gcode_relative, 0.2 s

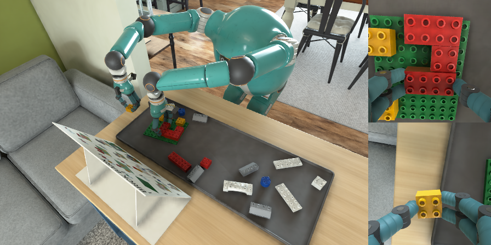R 655 -120 73, 1 0 -100, -41 91 0, 25, tips 0 -22 145, 12 20 146, -12 21 145. L 603 56 39, 0 1 -100, 90 44 0, 57, tips 0 37 145, 12 -37 146, -12 -37 146. Base. Camera 921 679 775, -39 -57 -72, -77 63 -8

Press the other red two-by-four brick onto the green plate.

T1 G91 G1 X0.0 Y0.0 Z0.0 A0.0 B0.0 C0.0 S10.2
T2 G91 G1 X-0.2 Y0.3 Z-2.3 A0.0 B0.0 C0.0 S42.4
